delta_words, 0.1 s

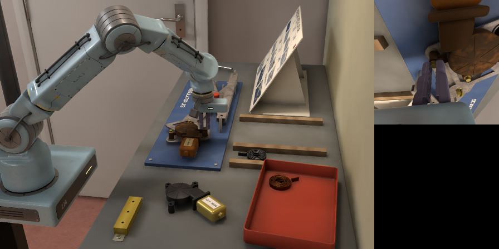R 25 673 1308, 0 100 0, -100 0 9, 8. Base. Camera 727, -2 46 89, 100 4 0

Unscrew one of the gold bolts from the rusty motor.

R near 2 ccw 26 close 8
